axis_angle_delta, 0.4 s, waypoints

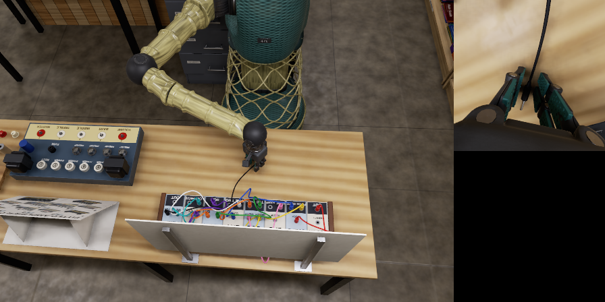R 756 -12 859, -1 1 -100, -66 -76 -1, 28. Base. Camera 1381 21 2160, -46 -10 -88, -9 99 -7

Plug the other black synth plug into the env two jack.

position: 0.0 0.0 0.0; rotation: 0.61 0.64 -0.46 0.1; gripper: 0.1
base: 0.0 0.0 0.0
